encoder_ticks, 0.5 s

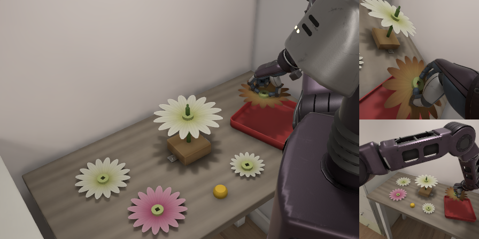R joints -21 109 -64 75 59 38 55, 245 -623 116, 0 0 -100, 99 -11 0, 15, tips 14 20 91, 14 57 91, 5 37 55, -8 35 49, -18 34 45. Torso joints 722. Base. Camera 101 328 819, 30 -71 -64, -93 -36 -4
1810,3289,1322,2905,2714,2483,2674,15,14,20,91,14,57,91,5,37,55,-8,35,49,-18,34,45,722,0,0,2048

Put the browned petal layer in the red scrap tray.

1857,3183,1297,2862,2890,2340,2636,0,14,21,90,15,53,90,5,37,56,-8,35,49,-17,34,45,722,0,0,2048
